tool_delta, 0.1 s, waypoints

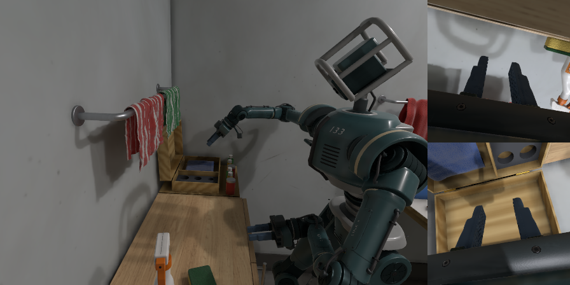R -8 373 1195, -67 74 1, -3 -1 -100, 40. L 146 537 704, -99 16 1, -1 0 -100, 30. Base. Camera 585, 1 30 95, 100 -3 0

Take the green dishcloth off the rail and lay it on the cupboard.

R496503495500501500500 L489498502500499500503 B500500500
